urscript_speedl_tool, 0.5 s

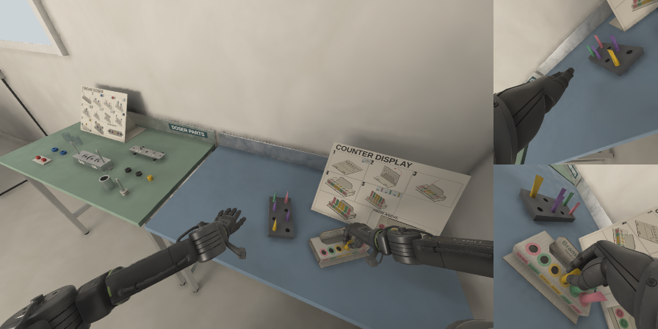R 345 626 325, 0 100 6, -34 -6 94, 1, tips 13 31 104, 21 43 105, 5 46 105, -8 34 48, -18 34 44. L -52 578 323, 2 100 9, -22 9 -97, 25, tips 46 -87 62, 23 -121 81, 4 -129 86, -15 -122 82, -33 -103 71. Base. Camera 691, 0 65 76, 100 0 0

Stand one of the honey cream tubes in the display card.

speedl(in_tool([-0.002, 0.001, -0.014, 0.00, 0.00, 0.00]), a=5) # right
rq_move(218) # right
set_thumb([-0.001, -0.023, 0.002]) # right
set_index([0.001, 0.022, 0.002]) # right
set_middle([0.000, 0.020, 0.002]) # right
set_ring([0.000, 0.000, 0.002]) # right
set_little([0.000, 0.000, 0.000]) # right
speedl(in_tool([0.000, 0.000, 0.000, 0.00, 0.00, 0.00]), a=5) # left
rq_move(177) # left
set_thumb([0.000, 0.000, 0.000]) # left
set_index([0.000, 0.000, 0.000]) # left
set_middle([0.000, 0.000, 0.000]) # left
set_ring([0.000, 0.000, 0.000]) # left
set_little([0.000, 0.000, 0.000]) # left
set_base([0.000, 0.000, 0.000])
